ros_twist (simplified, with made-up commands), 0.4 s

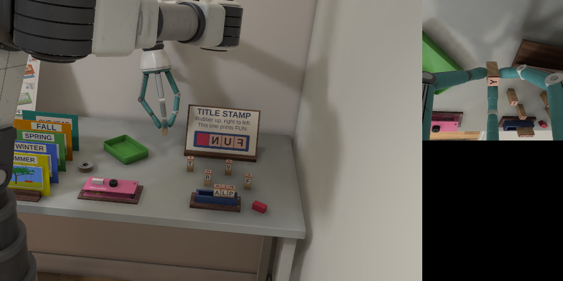R 550 3 760, -12 -31 -94, 26 -93 27, 14, tips 0 -15 199, 12 8 199, -10 6 198. Base. Camera -390 -747 1358, 75 47 -47, 56 -82 7

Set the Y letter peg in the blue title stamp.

twist: {linear: {x: -0.090, y: -0.159, z: 0.031}, angular: {x: 0.18, y: -0.20, z: -0.85}}
gripper: {position: 0.000}
thumb: {thumb_x: 0.000, thumb_y: 0.000, thumb_z: 0.000}
index: {index_x: 0.001, index_y: -0.002, index_z: 0.000}
middle: {middle_x: 0.000, middle_y: 0.000, middle_z: 0.000}
cmd_vel: {linear: {x: 0.000, y: 0.000}, angular: {z: 0.000}}
